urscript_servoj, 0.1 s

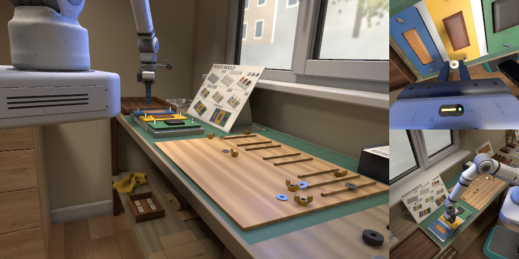R joints -38 51 98 0 31 68, 500 342 103, 0 0 -100, -50 -86 0, 22. Torso joints 610. Base. Camera -95 -633 270, 64 73 -24, 76 -65 5
servoj([-0.6617, 0.8853, 1.7121, -0.0025, 0.5452, 1.1912])
rq_move(203)
set_torso([0.610])
set_base([0.000, 0.000, 0.0000])

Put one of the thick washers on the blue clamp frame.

servoj([-0.7314, 0.9435, 1.5706, 0.0035, 0.6240, 1.2557])
rq_move(255)
set_base([0.000, 0.000, -0.0005])
